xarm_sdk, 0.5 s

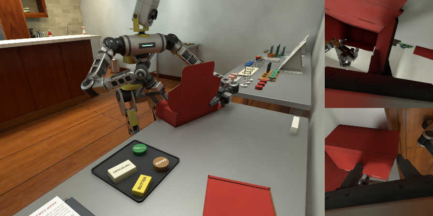R 428 -86 889, 17 50 -85, -91 -26 -33, 80. L 543 153 865, 7 -96 -26, 100 9 -5, 3. Base. Camera 1248 -604 1301, -77 48 -42, 53 85 -1
right.set_servo_cartesian([427.7, -86.1, 889.0, -159.0, 24.3, -65.3])
right.set_gripper_position(616)
left.set_servo_cartesian([542.6, 152.9, 864.6, -169.9, 74.5, 104.8])
left.set_gripper_position(20)
base.move(0.0, 0.0, 0.0)

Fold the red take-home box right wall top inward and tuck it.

right.set_servo_cartesian([422.3, -87.0, 873.8, -171.6, 9.3, -56.7])
right.set_gripper_position(749)
left.set_servo_cartesian([541.9, 150.0, 863.6, -169.8, 74.9, 104.6])
left.set_gripper_position(1)
